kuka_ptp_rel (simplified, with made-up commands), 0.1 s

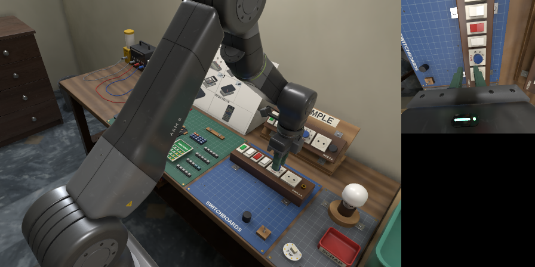R joints -1 52 76 0 51 -89, 624 -52 102, 0 0 -100, 100 1 0, 24. Torso joints 511. Base. Camera 28 -288 679, 56 54 -63, 71 -70 4

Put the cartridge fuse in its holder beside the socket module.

PTP_REL {A1 1.25, A2 -1.14, A3 3.88, A4 0.01, A5 -2.73, A6 -1.26}
